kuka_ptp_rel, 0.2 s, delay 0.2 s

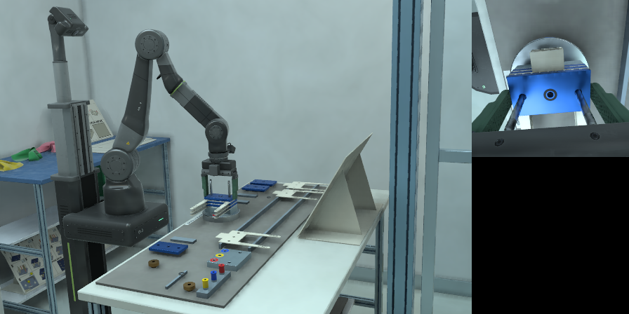R joints -20 26 110 0 44 111, 421 64 88, 0 0 -100, 100 -1 0, 100. Torso joints 468. Base. Camera 1189 -1470 585, -41 89 -21, 91 41 -4

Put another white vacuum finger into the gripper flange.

PTP_REL {A1 -0.01, A2 -0.91, A3 -0.38, A4 0.00, A5 1.27, A6 0.01}
GRIP(109.7)
